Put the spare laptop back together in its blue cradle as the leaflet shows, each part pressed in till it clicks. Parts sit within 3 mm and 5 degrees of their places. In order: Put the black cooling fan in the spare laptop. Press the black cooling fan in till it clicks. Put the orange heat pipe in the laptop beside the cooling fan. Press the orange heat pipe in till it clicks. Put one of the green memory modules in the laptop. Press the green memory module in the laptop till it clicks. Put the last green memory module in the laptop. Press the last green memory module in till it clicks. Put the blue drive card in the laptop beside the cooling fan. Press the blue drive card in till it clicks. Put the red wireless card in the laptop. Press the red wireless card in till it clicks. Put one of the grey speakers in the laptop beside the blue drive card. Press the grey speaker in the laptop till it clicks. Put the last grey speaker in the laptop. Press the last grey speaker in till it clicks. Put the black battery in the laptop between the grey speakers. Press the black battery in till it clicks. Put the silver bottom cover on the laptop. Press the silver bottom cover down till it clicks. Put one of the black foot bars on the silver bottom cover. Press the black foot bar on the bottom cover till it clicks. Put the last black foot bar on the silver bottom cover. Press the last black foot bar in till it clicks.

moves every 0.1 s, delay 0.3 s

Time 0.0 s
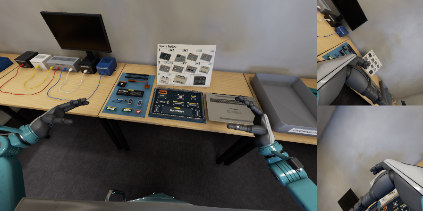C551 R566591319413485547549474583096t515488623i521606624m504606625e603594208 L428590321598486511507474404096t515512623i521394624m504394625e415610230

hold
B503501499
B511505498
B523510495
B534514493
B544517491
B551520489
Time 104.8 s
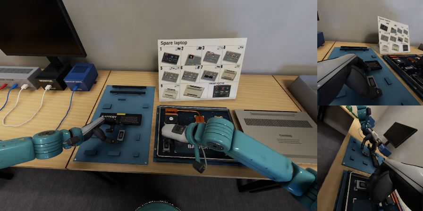C551 R507622306488599507417486554000t521544581i517547624m506543575e596595259 L456623317577564495494500400041t515492625i515415625m506456575e367559256

R502514500 L501513500
R503517500 L501513500
R504519499 L500509500
R504520499
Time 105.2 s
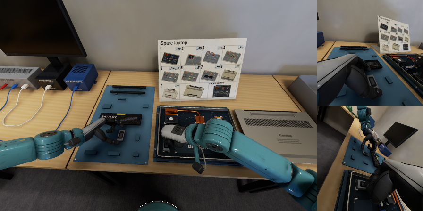C551 R507624306488599508417486554000t521544581i517547624m506543575e596595259 L457625317577564495494500400041t515492625i515415625m506456575e368560256

L500502501
hold
Lt500496500i500505500
hold
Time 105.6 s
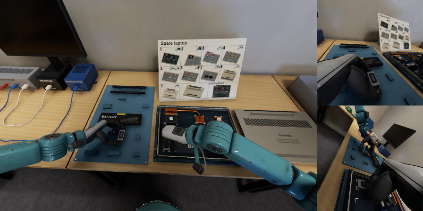C551 R506625307486599510417483554000t521544581i518545624m506543575e597596258 L457628317577564495494500400041t515492625i515415625m506456575e369564256

Li500505500
Ri499504501 Lt500497500i500505500
Lt500497500i500505500
Lt500497500i500505500
R504519498i499503501 Lt500496500i500505500
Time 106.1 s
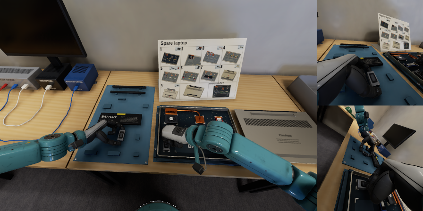C551 R506625307486599509417483554000t521544581i518545624m506543575e597596258 L457628317577564495494500400035t515488625i515420625m506456575e369564256

Ri499504501 Lt500495499i500505499m500500499
Lt501489499i501510498m500500497
Ri499505502 Lt501484498i501515497
R503509498 Lm500500497
R501492499i499506502 Lt501483497i502516497m500500497
R499484500i499507502 Lm500500497
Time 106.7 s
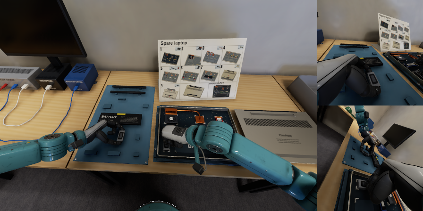C551 R507625307486599509417483554000t521543581i518545623m506543575e597596258 L457628317577564495494500400030t515486624i515425625m506456574e369564256

R498486500i500502501 Li502516497m500500497
R500495500i500499500
Ri500497499 Lm500500497
hold
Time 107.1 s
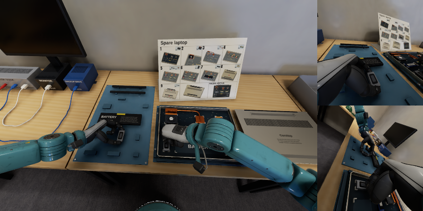C551 R507621306488599507417486554000t521544581i517550625m506543575e596595259 L457628317577564495494500400029t515485624i515426625m506456570e369563255

R502495500 L500499500m500500497
R505485500 L500495500
R516480501 L500490503m500500497
R531482503 L500484509
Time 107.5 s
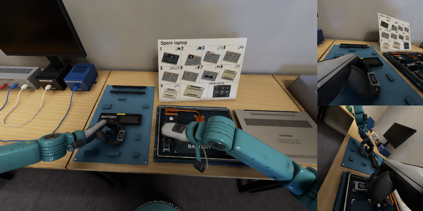C551 R507620306488599508417486554000t521544581i517547624m506543575e596595260 L457628317577564495494500400029t515485624i515425625m506456566e369563255

R544489504 L501478516
R551494504 L501471522
R553498505 L501468524
R554498505 L501470523
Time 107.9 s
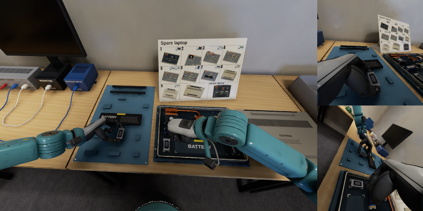C551 R514613306488599508417486554000t521544581i517547624m506543575e602590260 L457624318577564495494500400029t515485624i515425625m506456563e368560257

R554499505 L501475519
R554499505 L501481515
R554499504 L501488509
R554498504 L500495504
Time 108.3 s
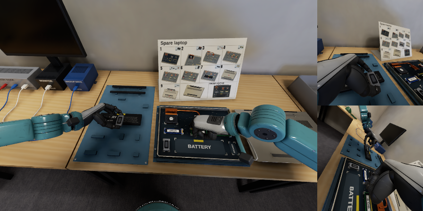C551 R535611308488599508417486554000t521544581i517547624m506543575e619577249 L457611327577564495494500400029t515485624i515425625m506456563e368550264

R554498505
R554499505
R554499504
R554498504
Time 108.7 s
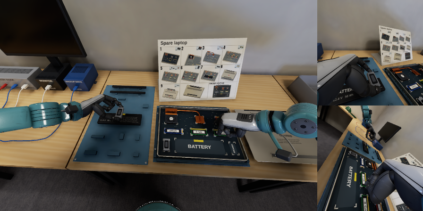C551 R558610310488599508417486554000t521544581i517547624m506543575e629560238 L457606332577564495494500400029t515485624i515425625m506456563e369545267

R553498504
R553498504
R551499504
R546499504
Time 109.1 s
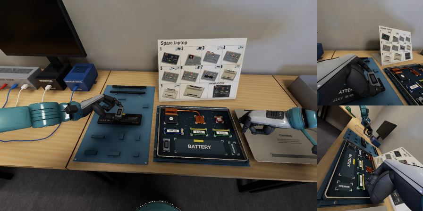C551 R581610311488599508417486554000t521544581i517547624m506543575e632548232 L457606332577564495494500400029t515485624i515425625m506456563e369545267

R538499503
R529499502
R518500501
hold
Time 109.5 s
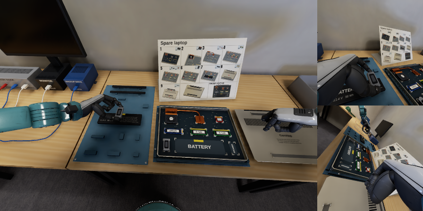C551 R603609313488599508417486554000t521544581i517547624m506543575e632544231 L457606332577564495494500400029t515485624i515425625m506456563e369545267

R502500500
R500500500
hold
L507500498
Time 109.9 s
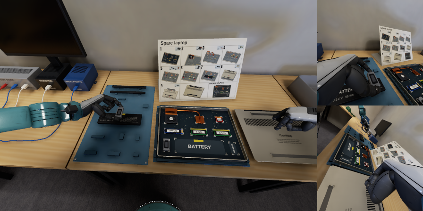C551 R611609313488599508417486554000t521544581i517547624m506543575e632546232 L457606332577564495494500400029t515485624i515425625m506456563e369545267

L518501496
L531503493e508516511
L541504490e513521517
L549504488e518524522
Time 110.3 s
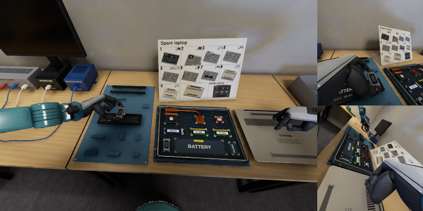C551 R611609313488599508417486554000t521544581i517547624m506543575e632546232 L459606331577564495494500400029t515485624i515425625m506456563e369546267

L553504487e524527526
L555504487e529527528
L555504486e534527528
L554504486e539526527
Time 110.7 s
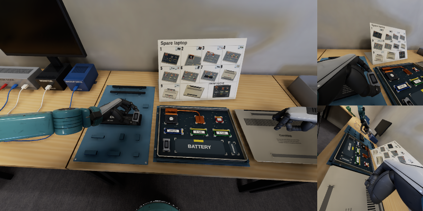C551 R611609313488599508417486554000t521544581i517547624m506543575e632546232 L477608327576564495494500400029t515485624i515425625m506456563e375555274

L554504487e543525525
L555505487e547525523
L555505486e550523520
L554505486e552521516
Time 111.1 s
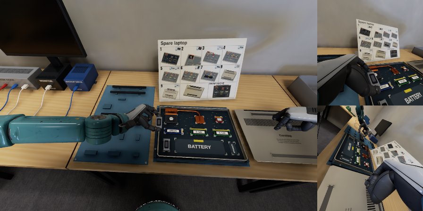C551 R611609313488599508417486554000t521544581i517547624m506543575e632546232 L500609321577564495494500400029t515485624i515425625m506456563e389566286

L554505486e554519512
L555504487e555517508
L555504487e556514505
L554504487e556512501
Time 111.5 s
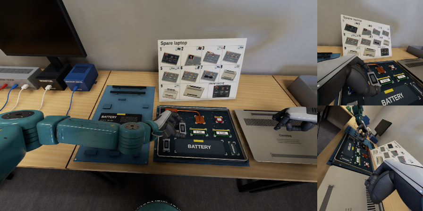C551 R611609314488599508417486554000t521544581i517547624m506543575e632546232 L523612315577564495494500400029t515485624i515425625m506456563e410575294

L554505486e556509496
L554505486e555509491
L554505486e553514482
L549510488e547518475
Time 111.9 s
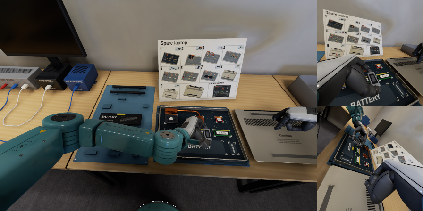C551 R611609313488599508417486554000t521544581i517547624m506543575e632546232 L546613309577564495494500400029t515485624i515425625m506456563e433581296

L540516491e538518471
L526519494500500500500e526513477
L512519497e512508486
L503515499
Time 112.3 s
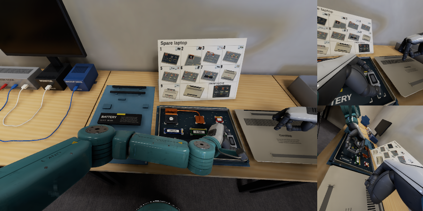C551 R611609313488599508417486554000t521544581i517547624m506543575e632546232 L568617303576564495494499400029t515485624i515425625m506456563e455587289

L500508500
hold
hold
hold
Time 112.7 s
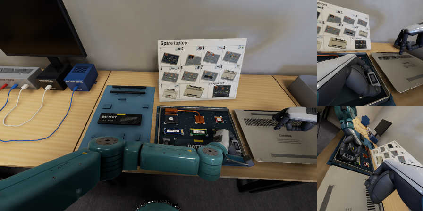C551 R611609314488599508417486554000t521544581i517547624m506543575e632546232 L573624302576564495494499400029t515485624i515425625m506456563e462591282

L499504500
L499508500500500501500
L499509500
L500506500
L500504500t500484498i502517497m500499500
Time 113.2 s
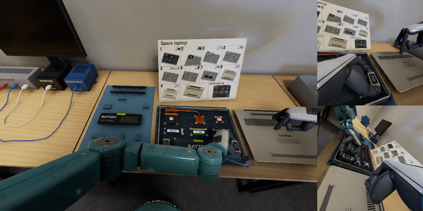C551 R611609314488599508417486554000t521544581i517547624m506543575e632546232 L573625302576564495494500400029t515485624i515425625m506456563e462591282

Lt500488499i502513498
Lt500496500i500504500
Lt500501500i500499500m500501500
Lt500501500
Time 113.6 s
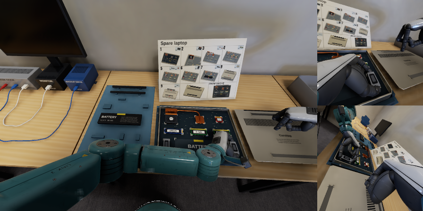C551 R611609314488599508417486554000t521544581i517547624m506543575e632546232 L573627302576565495494499400029t515485624i515425625m506455563e462592281

Lt500502500i500498500
Lt500502500i500498500
Lt500505500i500493500m500500502
Lt500506500i500492500m500501506
Lt499505500i499492500m500500508
